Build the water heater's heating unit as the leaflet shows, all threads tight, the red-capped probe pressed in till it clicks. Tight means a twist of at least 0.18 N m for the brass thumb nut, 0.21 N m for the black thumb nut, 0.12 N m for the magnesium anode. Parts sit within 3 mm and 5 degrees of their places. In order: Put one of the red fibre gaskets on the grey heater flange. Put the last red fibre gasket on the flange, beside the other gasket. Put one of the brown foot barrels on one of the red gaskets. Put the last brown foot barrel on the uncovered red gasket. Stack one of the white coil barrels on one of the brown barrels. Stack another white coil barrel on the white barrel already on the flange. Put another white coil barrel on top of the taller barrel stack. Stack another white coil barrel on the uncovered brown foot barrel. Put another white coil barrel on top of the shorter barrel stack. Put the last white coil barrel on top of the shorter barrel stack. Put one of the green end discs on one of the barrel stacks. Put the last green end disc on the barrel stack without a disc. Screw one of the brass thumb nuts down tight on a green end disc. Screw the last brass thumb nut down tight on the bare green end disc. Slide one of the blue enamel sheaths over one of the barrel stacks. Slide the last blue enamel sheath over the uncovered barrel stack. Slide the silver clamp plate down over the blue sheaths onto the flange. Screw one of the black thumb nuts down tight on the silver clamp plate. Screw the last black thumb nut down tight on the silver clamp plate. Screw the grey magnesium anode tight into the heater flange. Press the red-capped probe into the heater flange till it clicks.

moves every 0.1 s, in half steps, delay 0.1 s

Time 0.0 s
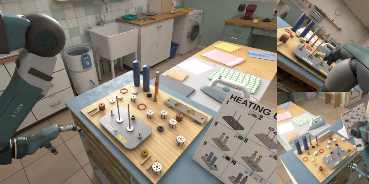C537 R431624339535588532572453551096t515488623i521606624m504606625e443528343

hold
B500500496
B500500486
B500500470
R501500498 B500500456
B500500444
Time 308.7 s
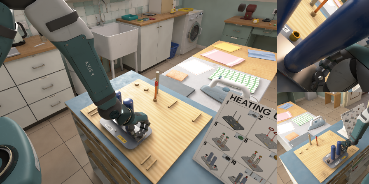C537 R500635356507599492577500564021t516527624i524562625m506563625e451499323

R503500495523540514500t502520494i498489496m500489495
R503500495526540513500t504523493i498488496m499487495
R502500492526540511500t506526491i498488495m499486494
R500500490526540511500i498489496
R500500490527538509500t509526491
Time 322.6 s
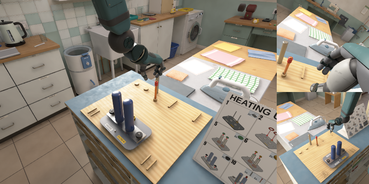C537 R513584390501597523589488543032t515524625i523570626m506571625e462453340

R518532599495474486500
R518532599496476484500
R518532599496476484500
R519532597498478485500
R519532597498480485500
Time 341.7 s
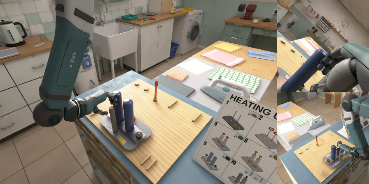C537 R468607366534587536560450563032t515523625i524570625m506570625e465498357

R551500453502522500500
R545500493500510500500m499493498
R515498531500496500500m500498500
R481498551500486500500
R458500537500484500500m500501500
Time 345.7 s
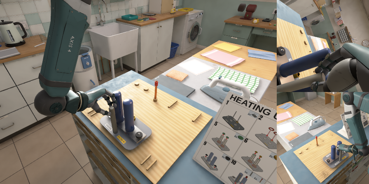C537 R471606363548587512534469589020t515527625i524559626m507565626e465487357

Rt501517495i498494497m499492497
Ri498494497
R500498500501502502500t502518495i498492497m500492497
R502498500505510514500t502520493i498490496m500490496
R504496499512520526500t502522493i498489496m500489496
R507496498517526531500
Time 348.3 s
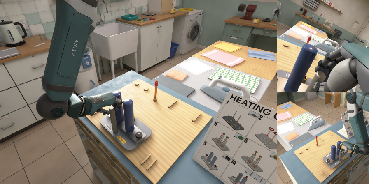C537 R472606362515592537584469545021t511529623i526562626m506567626e469487352

R495500505460456463500t504496501i498506500
R492500506465456460500i499501501
R493502504470458455500t501500500i500499500
R495502503474462456500t501506500i500494500m500494500
R496502501484476471500t500505500i500494500
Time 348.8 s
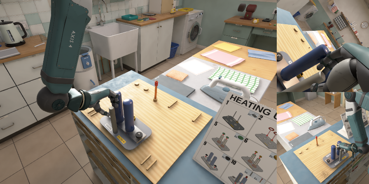C537 R471606363538592513548468582030t515524624i524570626m506569626e466485355

Rt500504500i500495500m500494500
Rt500504500i500494500m500494500
Rt500499500i500494500m500499499
Ri500494500m500500499
Rt501506499i499497499m500495498
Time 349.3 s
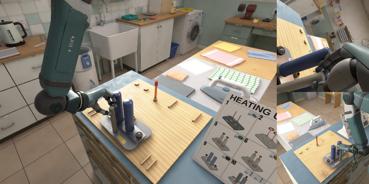C537 R471606363548587512535469588019t515528625i524561626m506563626e465487357

Rt502519495i498492497m499489496
R500500498501502502500t503525492i498488495m499486495
R502498499507510514500i498488495
R504498499512520526500t502523492m500486494
R504498499517526531500
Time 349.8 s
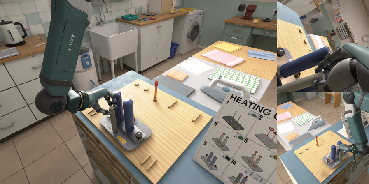C537 R471606363543590512542469586014t514531624i524559625m506561626e465486356

R505496497519528530500
R505498497522528528500t505524491i497488496m499486494
R503498497524530527500t507527490i497487495m498484493
R503498495527530525500t508530488i497485494m498483492
R503498495529530524500t510531487m498482491
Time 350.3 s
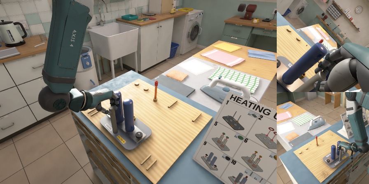C537 R471606363522595521569469565013t510532624i524558625m507561626e467483353

R503498495530530522500
R504500493532528518500t513530487m499481490
R504500493533528516500t514529487i495485493
R503498495532524514500
R501498496523516508500t516527488i495484493m496480490
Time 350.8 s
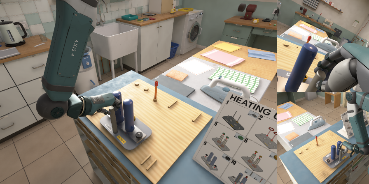C537 R472606362513590542588470537011t507535622i525559626m509562626e470488352

Rt517528488i496480492
R500498500
Rt518527488i495478490m503487493
Rt514521492i496483493m503491495
Rt504507498i499494498m501497498
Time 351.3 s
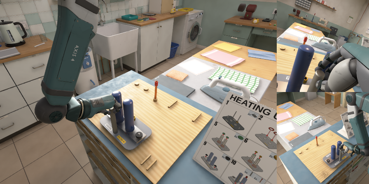C537 R472606362513587547590470531010t509535622i524562626m504557624e470491351

Rt499499500i501500500m498500500
Rt499497500i500503500m498503500
Rt500496500i500505500m498505500
Rt505490501i500510499m500513501
Rt508489502i499507499m502510501
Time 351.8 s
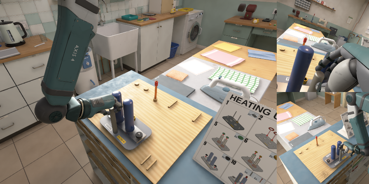C537 R472606362513587548590469531018t507530622i525566626m501561624e471491351

Rt507493502i499503499m503507501
Rt504498501m503502500
Rt501501500m503501500
hold
Rt500501500
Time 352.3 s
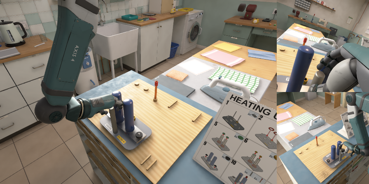C537 R472606362513587548590469531033t515522624i524571625m506570625e470491351

hold
hold
R500466502t500503500i499498500m500498500
R502432509498498501500t501514497i499493499m500494498
R515420531493494504500t501506499i500497499m500497499
R532432555490492508500t501516496i499492498m500492498
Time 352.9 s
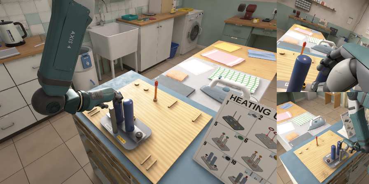C537 R472597363512587547590470532021t515530623i523567625m506567624e469483351

R553458575487492509500t499494502i500502501m500502502
R570484583485494511500
R578502585485494509500m500504501
R580510586487496509500
R580516586487496509500
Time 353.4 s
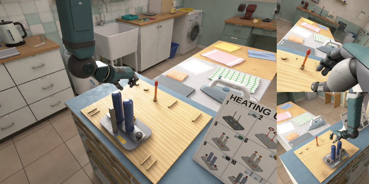C537 R488591383502593537590482541026t515527625i523568625m506568625e461460348

R580518584488496507500
R581520582486494507500
R581522580486494507500
R581522580488496507500
R578524577488496505500
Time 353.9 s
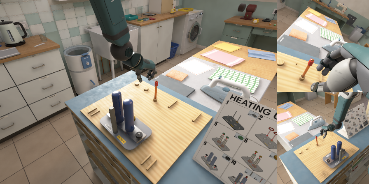C537 R509596406494597525589494546027t514526625i523568625m506568625e462466350

R563524563491496504500
R547522545493496502500
R526514521496498501500
hold
hold
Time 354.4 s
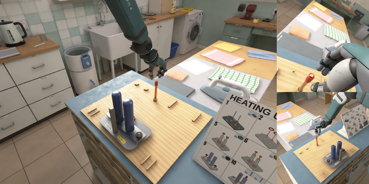C537 R521601418490598518587500549027t515526625i523568625m506568625e465480354

R500500498
R501504502
R508524516
R516546529500498500500
R513554524
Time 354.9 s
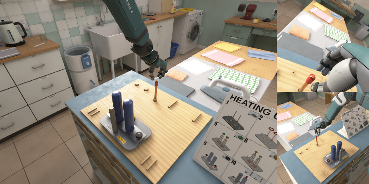C537 R522604420490598518587500549027t514526625i523568625m506568625e466482354

R505550512
R500530502
hold
hold
Rt501507500i500495500m500496501
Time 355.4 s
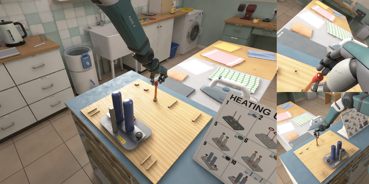C537 R523613422490598518587500550027t514526625i523568625m506568625e467493356

hold
Rt500506500i500495500m500495500
Rt500506500i500494500m500494500
Rt500505500i500495500m500494500
Rt500501500i500494500m500494500
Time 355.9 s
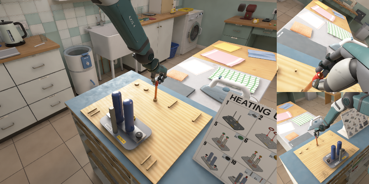C537 R523613422490598518587500550013t515534625i524561626m506561626e466493356

Rt500505498i500498499m500498498
Rt501510497i499497499m500498498
Rt501515495i499497498m500497497
Rt501512496i499495498
Rt501512497i499494498m499494498
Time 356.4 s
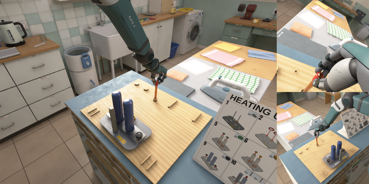C537 R523613422490598518587500550010t515535624i524560626m507561625e466493356

Rt501511497
hold
hold
R500480500
R499460496
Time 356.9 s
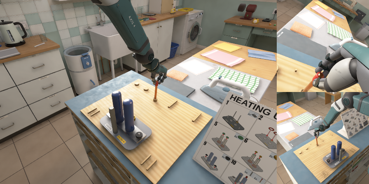C537 R523613422490598518587500550010t515535625i524560626m506560626e466493356

R491454479500502500500
R480460456
R463466433500504500500
R448472419
R440482411500504502500
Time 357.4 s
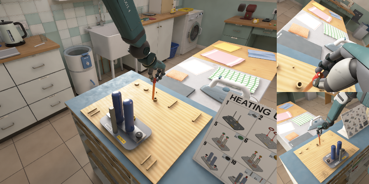C537 R518602412491598519588499548010t515535625i524560626m506560626e466479353

R439492406500506502500
R441500405500506502500
R445506408498506501500
R453506424
R465506444500504500500
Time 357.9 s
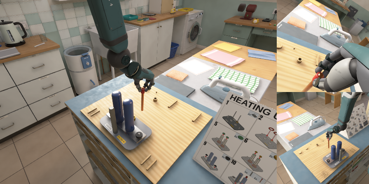C537 R502601388491598519590500543010t515535625i524560626m506560626e465466347

R483504469
hold
hold
hold
R484498498500498502500
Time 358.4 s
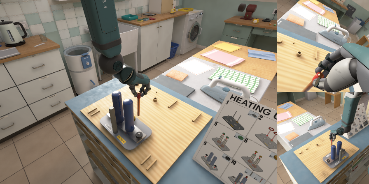C537 R499602382492598519591500542010t515535625i524560626m506560626e466465346

R470498497500496502500
R468504496500496500500
R476508498500496500500
R488506499
hold
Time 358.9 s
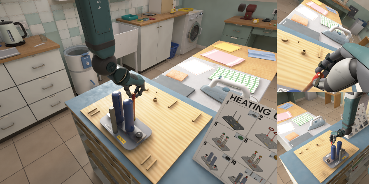C537 R493602381491598519590500545010t515535625i524560626m506560626e464464347

R498500500
hold
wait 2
R500502500
R500504500
R500506500
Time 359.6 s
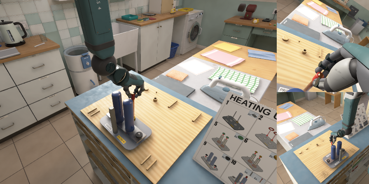C537 R493603381491598519590500545010t515535625i524560626m506560626e464465347

hold
R502504499
R502504499
R500506500
R500506500
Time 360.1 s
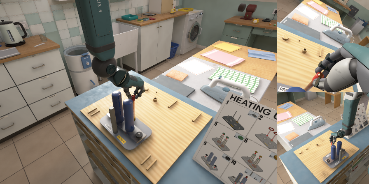C537 R493604381491598518590500545010t515535625i524560626m506560626e465466348

R500506500
R500504500
hold
hold
R498508500t501516494i498490496m500492496
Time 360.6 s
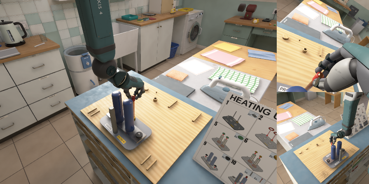C537 R493605381491598519590500545010t515535625i524560626m506560626e465467348

R496514499t502521492i498488496m500490495
R496518499
R494520499
hold
R496512499
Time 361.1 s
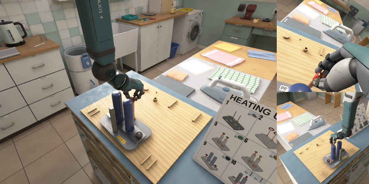C537 R492607381491598519589500545009t515535624i524559625m506560625e466469349

hold
R498510500
hold
R498506500
R496502499t501516494i498492497m500493497
Rt500505498i499497499m500497499
R498502500t500499500i500501500m500501500
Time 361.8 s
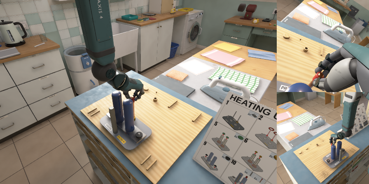C537 R492607381491598519589500545009t515535624i524559625m506560625e465469349

Rt500497500i500503500m500503500
Rt500496500i500505500m500505500
Rt500492500i500507500m500508500
Rt500494500i500505500m500505500
Rt500497500i500502500m500501500
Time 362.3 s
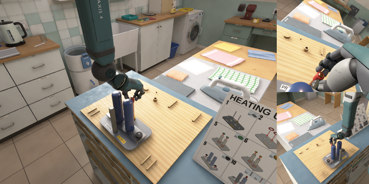C537 R492608381490598519589500545020t515530624i524565625m506565625e465469349

hold
hold
R500494500497494497500
R500490500493490496500
R500486502493488496500
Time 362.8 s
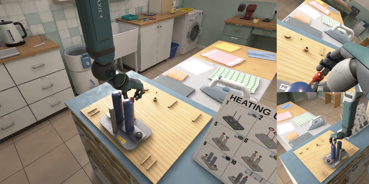C537 R492607381491598517588500547025t515527624i524567625m506567625e465469349

R501486502493488496500
R501486502493488496500
R501488502493488494500
R500486502493486494500
R500486502491486494500
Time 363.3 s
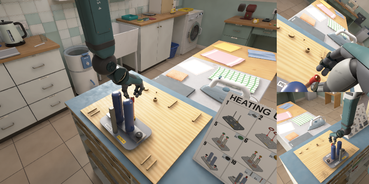C537 R492603381494599509583500556025t515527624i524567625m506567625e464465348

R500488502493488496500
R500492502495492497500
R500494500
R500498500498498500500
hold
